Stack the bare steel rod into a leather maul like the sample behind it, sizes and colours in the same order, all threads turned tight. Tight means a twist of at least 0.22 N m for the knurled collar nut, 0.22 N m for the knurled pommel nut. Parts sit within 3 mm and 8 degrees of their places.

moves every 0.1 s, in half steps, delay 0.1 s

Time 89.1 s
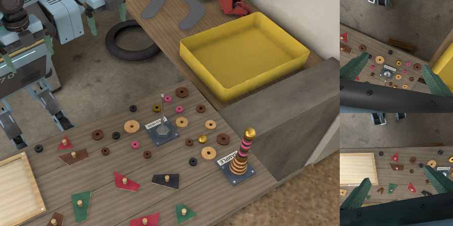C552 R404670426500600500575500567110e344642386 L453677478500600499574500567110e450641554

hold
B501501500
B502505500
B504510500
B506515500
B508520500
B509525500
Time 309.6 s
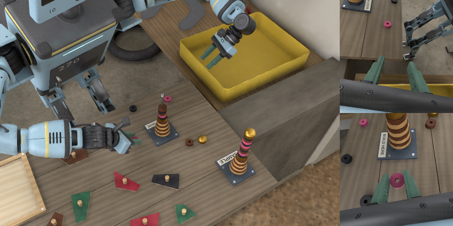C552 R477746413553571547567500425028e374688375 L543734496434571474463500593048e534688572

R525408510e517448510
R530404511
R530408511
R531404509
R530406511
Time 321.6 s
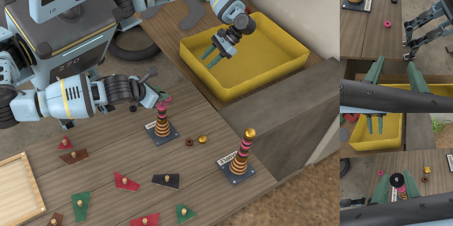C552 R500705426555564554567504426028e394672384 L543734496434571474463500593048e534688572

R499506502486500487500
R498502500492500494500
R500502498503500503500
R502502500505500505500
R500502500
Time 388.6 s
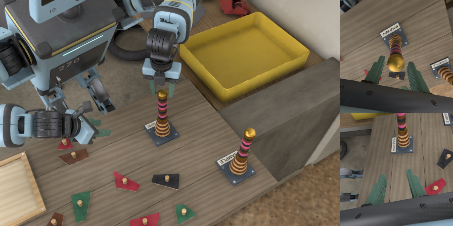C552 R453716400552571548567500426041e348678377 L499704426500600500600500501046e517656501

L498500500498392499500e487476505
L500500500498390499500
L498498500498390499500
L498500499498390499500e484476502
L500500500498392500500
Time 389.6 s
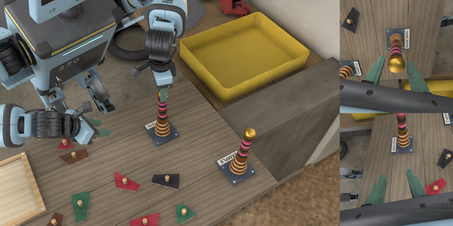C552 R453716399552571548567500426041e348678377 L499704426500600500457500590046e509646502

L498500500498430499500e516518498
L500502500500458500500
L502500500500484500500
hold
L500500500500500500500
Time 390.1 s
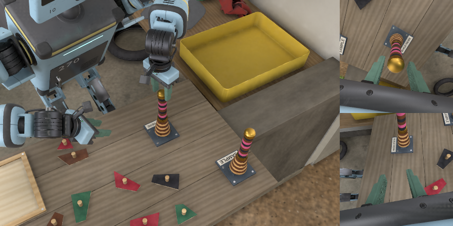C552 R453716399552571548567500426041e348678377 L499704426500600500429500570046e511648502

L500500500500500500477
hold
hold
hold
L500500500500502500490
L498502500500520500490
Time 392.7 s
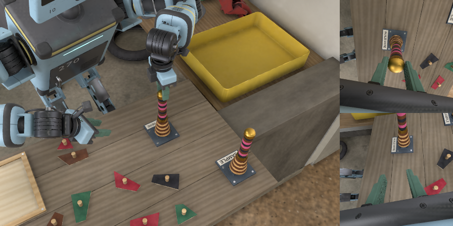C552 R453716400552571548567500426041e348678377 L500705426500600500521500402033e521668497

L501508498502612501500e503516495
L500508498502612501500e503516495
L500508498502610501500e501508498
L500508498502610501500e500504498
L501508498502610501500e499494504
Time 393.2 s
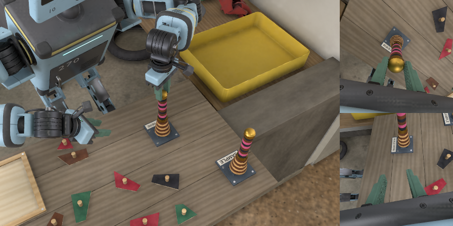C552 R453716400552571548567500426041e348678377 L500705426500600500428500430033e521670496

L501508498502598500500e498494500
L501508498502576500500
L501508498502546500500
L502508500502520500500
hold
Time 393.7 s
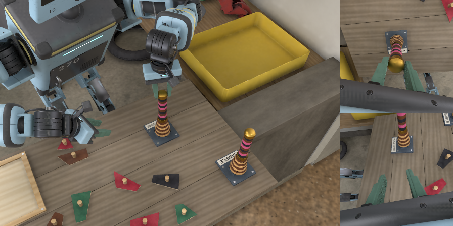C552 R453716400552571548567500426041e348678377 L500705426500600500402500481033e521670496

hold
L503508497500500500513
hold
L502504500
hold
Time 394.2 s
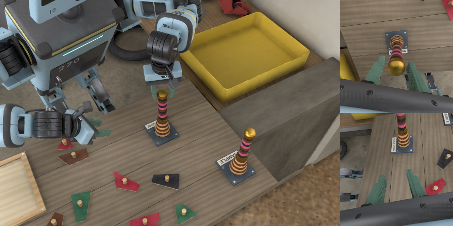C552 R453716399552571548567500426041e348678377 L500706425499600500402499481046e521671496

L498498500500498498500
L500496500500482498500
L500494500500458500500e497486503
L500494502500430500500
L500496502498406499500
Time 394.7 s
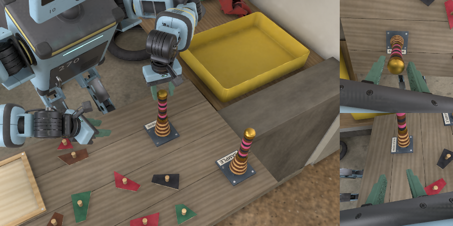C552 R453716399552571548567500426041e348678377 L500705425500600500412500453046e521669497

L502500501498394499500e498484507
L502500500498390499500
L500500502500390498500e495482505
L499500502500392500500
L499500502498392499500e496482507
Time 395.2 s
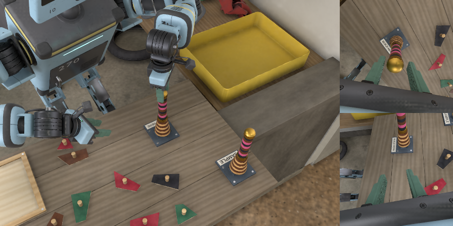C552 R453716399552571548567500426041e348678377 L500705426500600500491500400046e520665498

L500500502498390499500
L499498502498390499500e495484505
L499500502500390500500e493480506
L498500500498390499500
L498500500498390499500e491478504
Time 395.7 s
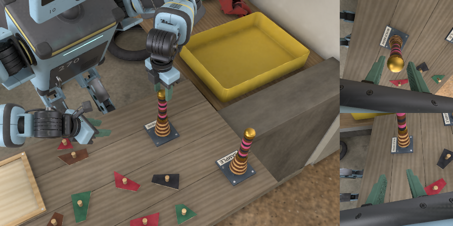C552 R453716399552571548567500426041e348678377 L500705426500600500580500441046e519660500

L498500500498392499500
L498500500500390500500e489480505
L498500500500390500500
L498500500498392499500e489478505
L498500500498390499500
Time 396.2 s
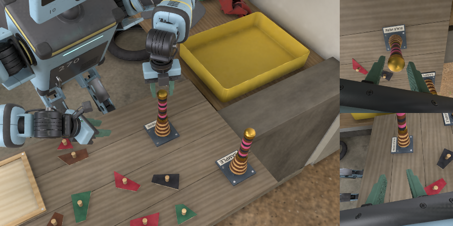C552 R453716399552571548567500426041e348678377 L499705426500600500593500537046e516654501

L498500500498390499500e484476504
L500500498500392498500
L498498499500392498500e480474503
L498500499498390499500
L500500500498390499500e480474503
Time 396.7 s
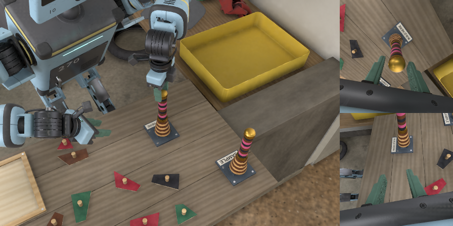C552 R453716399552571548567500426041e348678377 L499705426500600500518500598046e511648502

L500500500498392499500e488486501
L500500500498394499500
L500502500498406500500e502502500
L500500498500424498500e514518497
L500500498500452500500
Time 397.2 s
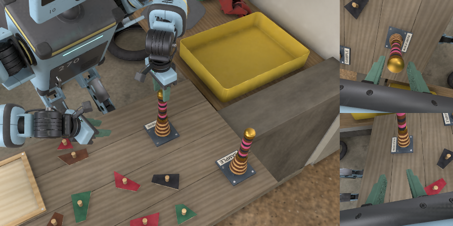C552 R453716400552571548567500426041e348678377 L499705426500600500435500576046e510647502

L502500500500480500500
hold
hold
L500500500500500500477
hold
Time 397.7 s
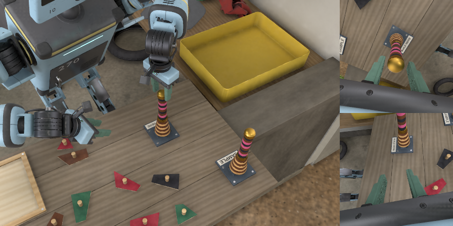C552 R453716400552571548567500426041e348678377 L499705426500600500428500570039e511648501

hold
hold
L498500500500500500490
L498502500500516500490
L498504500500540500500e516520498
L498506500500568502500e528538497
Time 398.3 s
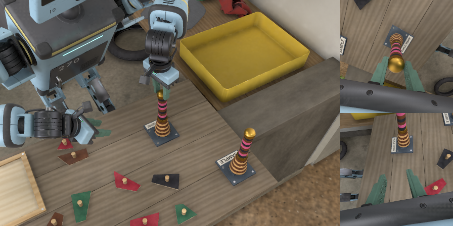C552 R453716400552571548567500426041e348678377 L499705426500600500434500575033e512649501

L500508500500594502500
L500508500502606501500
L500508500502610501500
L500508500503612503500e514524497
L500508502503612503500e511520495
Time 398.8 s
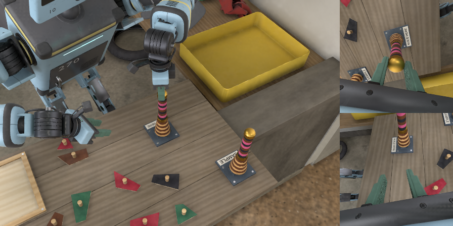C552 R453716400552571548567500426041e348678377 L499705426501600499517501599033e517657500

L502508500502610501500e511524495
L502508500502608501500e509522494
L502508500502608501500e505512497
L502510500502608501500e505512497
L502510500502610500500e507518494
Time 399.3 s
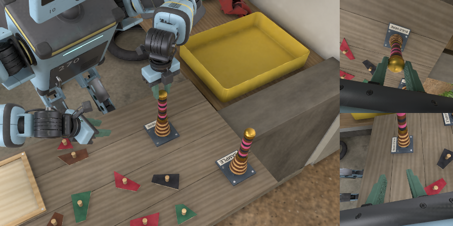C552 R453716400552571548567500426041e348678377 L499705426500600499592501540033e519661500

L504510499502612500500e506520492
L504510499504610501500e506524490
L503508497504610501500e504520493
L503508497502612501500e504518493
L501508498502612501500e505518497
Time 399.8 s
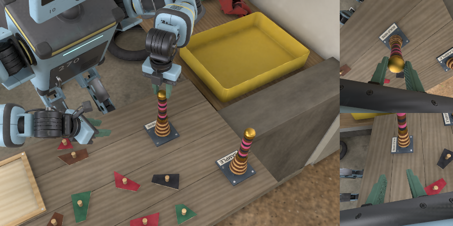C552 R453716400552571548567500426041e348678377 L500705426500600500582500443033e521665498

L501508498502610501500e505520495
L501508498502610501500e504520493
L501508498502610501500e504522491
L501508498502612501500e502516493
L501508498502612501500e502516493
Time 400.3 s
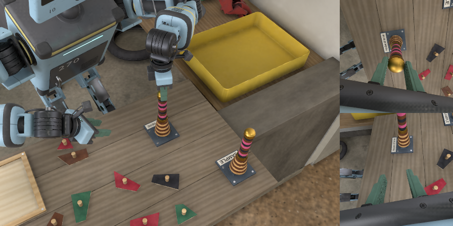C552 R453716400552571548567500426041e348678377 L500705426500600500495500400033e521670497

L500508498502610501500e501510496
L500508498502610501500e499504496
L501508498502610500500e497496497
L501508498502600500500e498492500
L502508500502582500500e500498500
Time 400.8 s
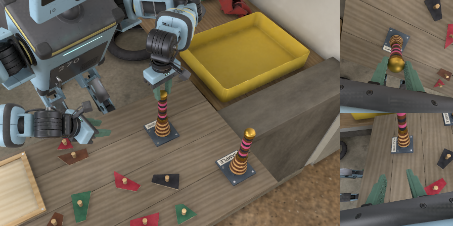C552 R453716400552571548567500426041e348678377 L500705426500600499413499451033e521670497

L502508500502554500500e500500500
L502508500502524500500e500502498
hold
hold
L503508497500500498513
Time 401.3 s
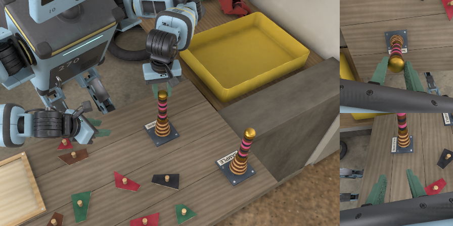C552 R453716400552571548567500426041e348678377 L500705426499600500402499481033e521669497

hold
hold
hold
L499498502500496500500
L500496500500476500500
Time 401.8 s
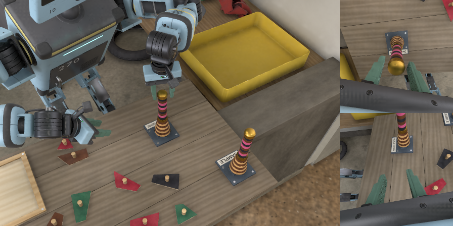C552 R453716400552571548567500426041e348678377 L500706425500600500402500480046e521670497

L500494500500450500500
L500494500500422500500
L500498502500402498500e498486507
L500500502498394499500
L500500502498390499500e498484507
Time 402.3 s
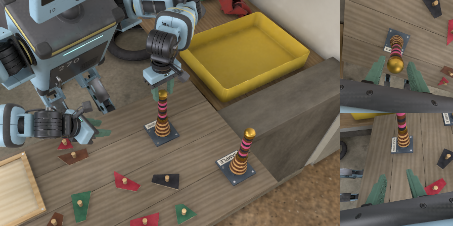C552 R453716399552571548567500426041e348678377 L500705426500600500433500426046e521667497

L500500502498390500500
L500498502498390499500e496480507
L500500502500392498500
L499500502500390500500e493480506
L498502500498390500500
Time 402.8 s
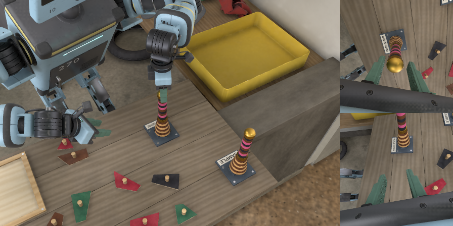C552 R453716400552571548567500426041e348678377 L500705426500600500527500404046e520663499

L499500502498390499500e493480506
L499500502500390498500
L499498502500390498500e491480504
L498500500498392499500
L498500500498392499500e489476507
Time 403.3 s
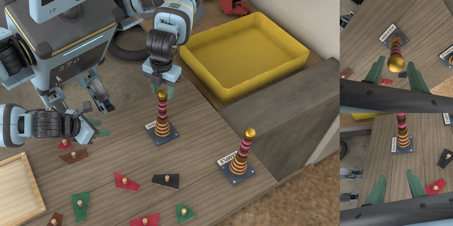C552 R453716399552571548567500426041e348678377 L500705426500600500596500473046e518658500

L498500500498390500500
L498498500498390499500e486476503
L498502499498392499500
L498500499498390499500e482474502
L500500500498390500500
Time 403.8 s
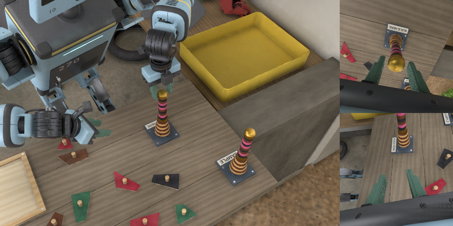C552 R453716399552571548567500426041e348678377 L499705426500600500574500567046e514651502

L500498500498390500500e480474503
L500500498500390498500
L498500499500392498500
L500500498498394499500
L500500500498398499500e494492501
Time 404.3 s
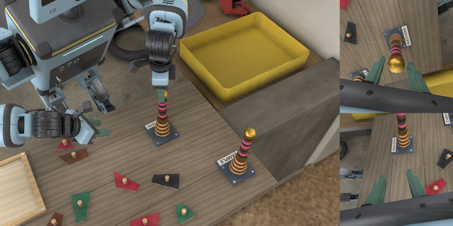C552 R453716399552571548567500426041e348678377 L499705426500600500482500598046e509646502

L500500500498412499500e506506499
L500500500500432500500e518520498
L500500500500460500500
hold
hold
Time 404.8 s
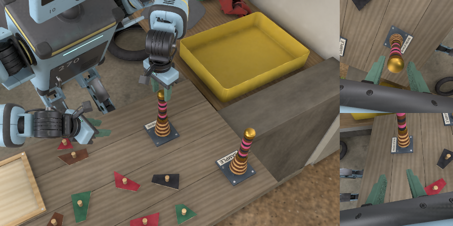C552 R453716399552571548567500426041e348678377 L499705426500600500429500570046e511648502

L500500500
L500500500500500500477
hold
hold
hold
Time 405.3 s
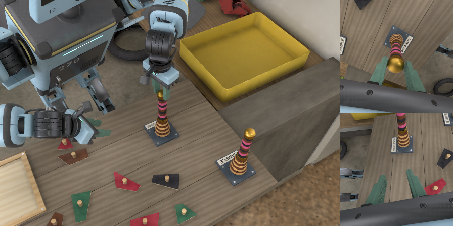C552 R453716399552571548567500426041e348678377 L499705426500600500428500570033e511648502

L500502500500504500490
L500502500500524500490
L500504500500548500500e520526497
L500506500500578502500
L500508500502602501500
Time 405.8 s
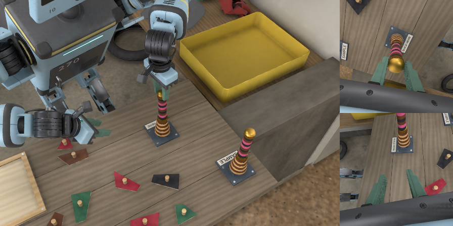C552 R453716400552571548567500426041e348678377 L499705426500600500448500585033e514652501

L500508500502612501500
L500508500502614501500
L502508500502614501500e514526497
L502508500502614501500e511524495
L502508500502612501500e511524495
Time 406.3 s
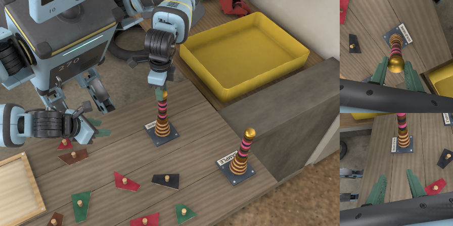C552 R453716400552571548567500426041e348678377 L499705426500600499545500589033e518659500

L502508500502610501500e507516496
L502510501502612501500e505512497
L504510499504614501500e505516497
L504510499504614501500e507522494
L503508497502614500500e507520494
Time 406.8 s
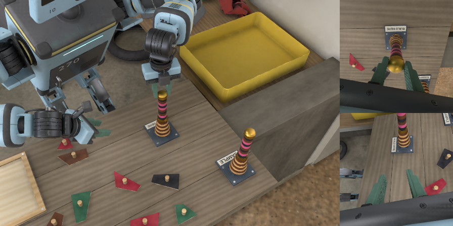C552 R453716400552571548567500426041e348678377 L499705426500600500600500508033e520663499

L503508497502614500500e507522494
L501508498502614501500e507522494
L501508498502614501500e505518495
L501508498502614501500e505520495
L501508498502612501500e504522493
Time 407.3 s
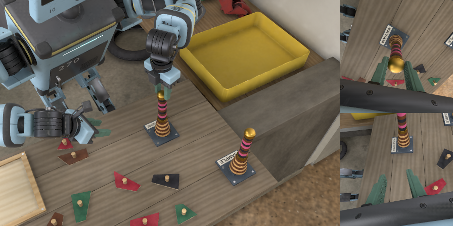C552 R453716400552571548567500426041e348678377 L500705426500600500557500418033e521667498

L501508496502608501500e502518493
L501508498502594500500e502516493
L500508498500578500500e503512497
L500508498500572502500e503512497
L500508498502570501500e501510496
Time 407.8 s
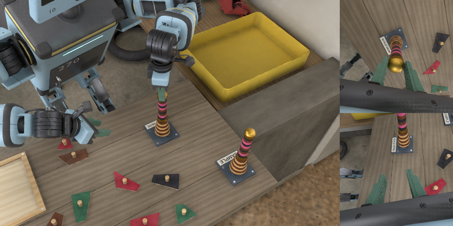C552 R453716400552571548567500426041e348678377 L500705426500600500476500403033e522670497

L500508498502570500500e500502500
L500508498500570500500
L500506498502570501500
L501506498502568501500e499504496
L501504498502568500500e497486503
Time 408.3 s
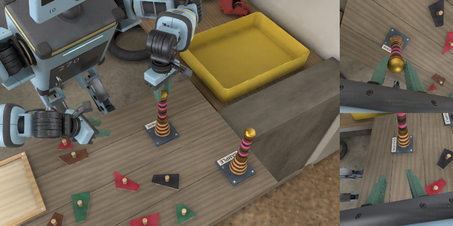C552 R453716400552571548567500426041e348678377 L500706426499600500424499435033e522671496

L500504500502568500500
L500502500502560500500e498496500
L500502500500546500500
L500502500500528500500
hold
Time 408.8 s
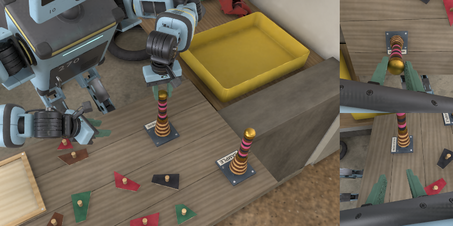C552 R453716399552571548567500426041e348678377 L500706425500600500402500478033e521670497

hold
L502502500500502500513
hold
hold
hold
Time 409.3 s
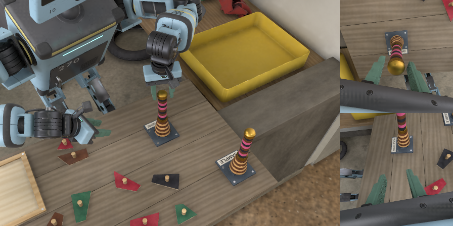C552 R453716399552571548567500426041e348678377 L500706425500600500402500481046e521670497

L498498500
L498484500
L500464500
L500448502
L500440502
L510448514e492468510
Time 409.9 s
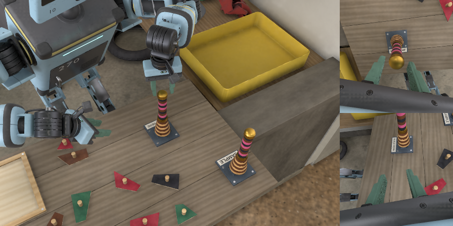C552 R453716399552571548567500426041e348678377 L500698426500600500402500481046e519666496

L522462532
L540476554e524476556
L553484571e535482574
L557490579e538494577
L551494574502500500500e533506568
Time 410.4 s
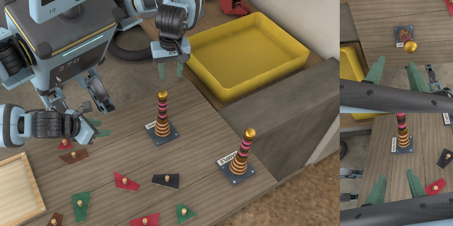C552 R453716400552571548567500426041e348678377 L509690438500600499402500481046e526661511

L541494558e524506554
L529494542e516504539
L516498523e508502523
hold
L500500500
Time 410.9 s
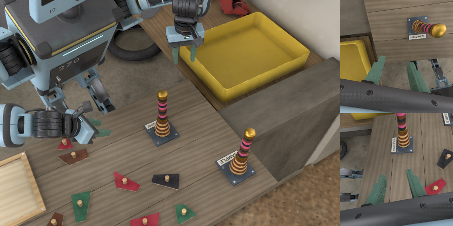C552 R453716400552571548567500426041e348678377 L518689450500600500402500481046e529662520

hold
hold
hold
hold
hold
